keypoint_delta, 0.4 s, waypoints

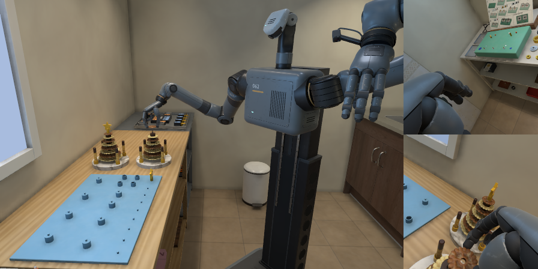R -267 393 1398, 7 95 -31, -98 0 -20, 25, tips 17 16 124, 26 69 125, 6 45 65, -13 42 58. L 331 120 573, 0 100 0, 53 0 85, 96, tips 17 13 122, 29 -106 123, 6 -107 125, -18 -107 121. Base. Camera 596, 0 30 95, 100 -1 0

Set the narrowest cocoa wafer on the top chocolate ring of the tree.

R503511486485500497515500503t501506500i499493499m500500500r500500500 L500500499 B500500500
